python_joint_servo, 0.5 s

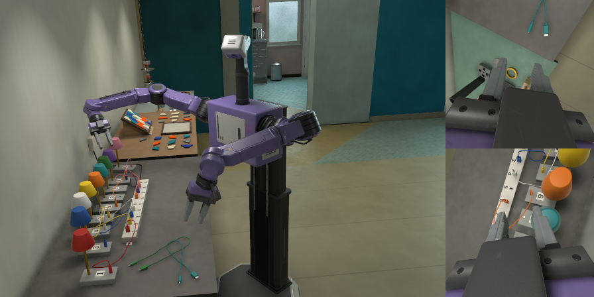R joints 130 65 37 61 7 -109 -60, 526 -468 1117, 7 64 -77, 99 -16 -5, 40. L joints 138 56 35 97 -47 -63 -75, 580 325 1079, 32 -19 -93, -83 41 -37, 40. Torso joints 816. Base. Camera 1210 1277 1757, -59 -73 -36, -77 64 -4
right.servo_j([2.264, 1.130, 0.637, 1.062, 0.115, -1.903, -1.041])
right.gripper.move(0.040)
left.servo_j([2.406, 0.981, 0.604, 1.686, -0.820, -1.105, -1.314])
left.gripper.move(0.040)
torso.move(0.816)
base.move(0.000, 0.000, 0.000)

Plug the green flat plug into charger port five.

right.servo_j([2.265, 1.126, 0.639, 1.066, 0.118, -1.906, -1.039])
left.servo_j([2.412, 0.993, 0.600, 1.691, -0.822, -1.107, -1.321])
base.move(0.021, -0.001, -0.121)
